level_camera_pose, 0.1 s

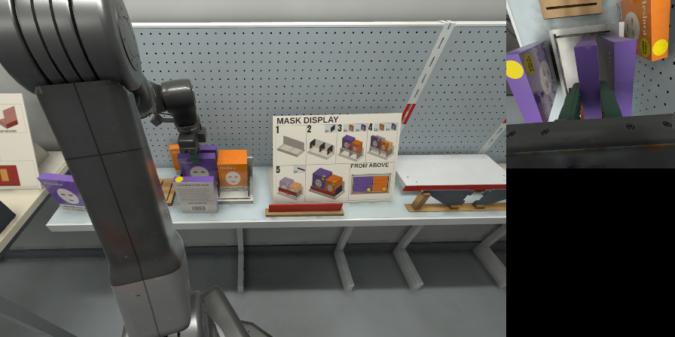R -183 492 592, 0 99 11, -1 -11 99, 24. Base. Head -36 42. Camera 653, 0 67 74, 100 0 0
R454623398500599511499489599024 B500500500 E500500

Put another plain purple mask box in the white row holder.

R454623398500599511499489599038
